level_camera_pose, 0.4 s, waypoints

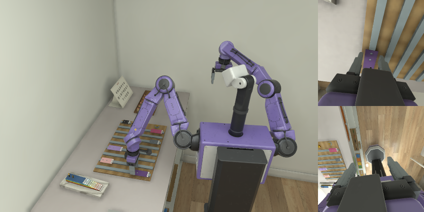R 386 729 1431, 0 100 0, 100 0 -9, 94. L -129 1103 1070, 0 100 0, 21 0 98, 47. Base. Camera 1998, 1 54 84, 100 -1 0
R597682608500600500600500491094 L468776517500600500521500598047 B500500500

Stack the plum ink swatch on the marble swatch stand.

R596682608 L468780517500600500521500598047
